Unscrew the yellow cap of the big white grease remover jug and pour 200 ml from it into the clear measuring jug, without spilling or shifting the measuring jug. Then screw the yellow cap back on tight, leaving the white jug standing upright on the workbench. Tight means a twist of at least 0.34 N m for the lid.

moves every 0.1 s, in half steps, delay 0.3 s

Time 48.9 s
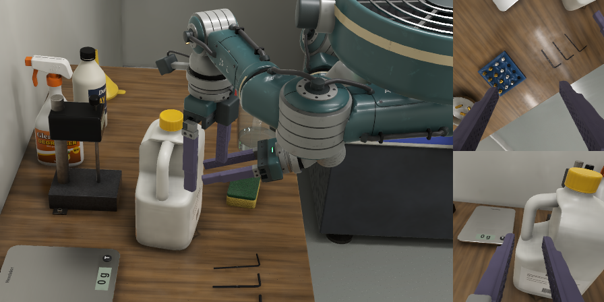C534 R501704527405532503502497600036e556651570 L502667476501600500550500587080e532610430

hold
hold
hold
hold
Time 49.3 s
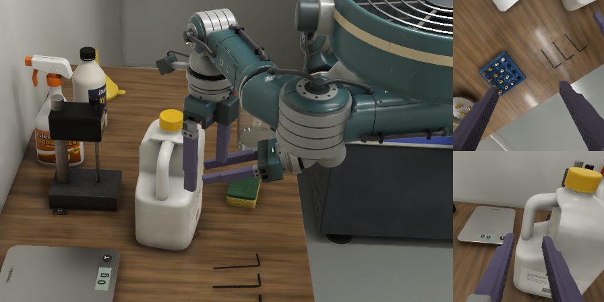C534 R501704527405532503502497600036e556651570 L502667476500600500550500587080e532610430

hold
hold
hold
hold
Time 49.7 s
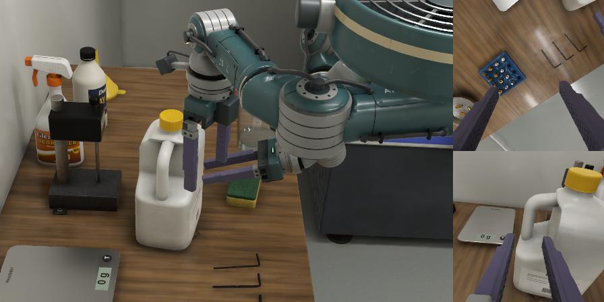C534 R501704527405532503502497600036e556651570 L502667476500600500550500587080e532610430

hold
hold
hold
hold
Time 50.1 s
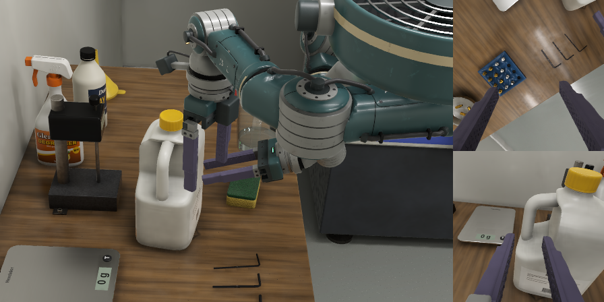C534 R501704527405532503502497600036e556651570 L502667476501600500550500587080e532610430

done
